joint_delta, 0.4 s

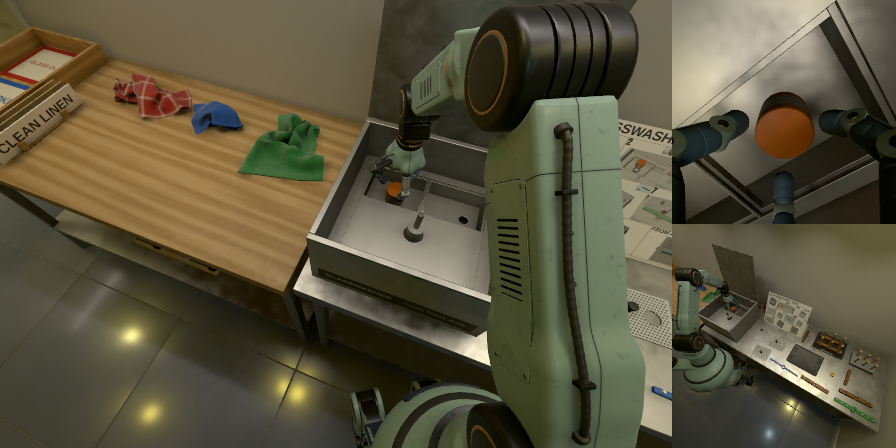R joints 3 41 89 1 42 2, 541 -33 83, 0 0 -100, 99 -10 0, 61, tips 0 -39 147, 33 19 147, -33 19 147. Torso joints 280. Base. Head -8 58. Camera 41 200 736, 52 -7 -85, -14 -99 0

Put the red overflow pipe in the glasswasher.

R523434578506433533488t500506500i495497500m505497500 B500500500
